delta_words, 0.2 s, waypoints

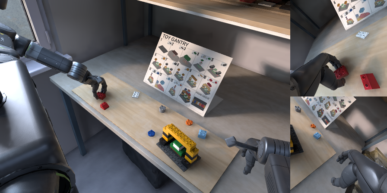R 345 616 399, 0 100 0, 38 0 92, 54, tips 14 12 124, 23 80 125, 6 81 125, -10 40 66, -21 39 59. L -239 678 851, 0 100 0, -44 -1 -90, 38, tips 15 -20 125, 23 -72 125, 6 -73 125, -10 -41 66, -22 -39 59. Base. Camera 705, 0 63 78, 100 0 0

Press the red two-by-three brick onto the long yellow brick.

R right 0 close 1t500500500i500500500m500500500r500500500l500500500 L right 0 close 8t500496500i500505500m500505500r500500500l500500500 B500500500
